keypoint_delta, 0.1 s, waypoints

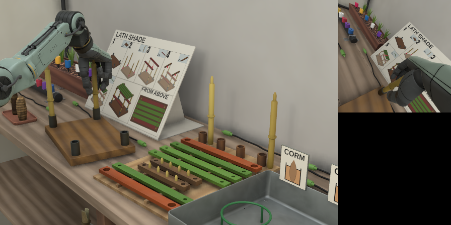R -250 447 1545, 1 100 -1, 45 1 89, 39, tips 19 28 148, 31 85 150, 8 86 150, -13 48 76. Base. Camera 585, 0 33 94, 100 1 0

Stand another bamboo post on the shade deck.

R502500499493500495500500509t500495500i500504500m499504500r500500503
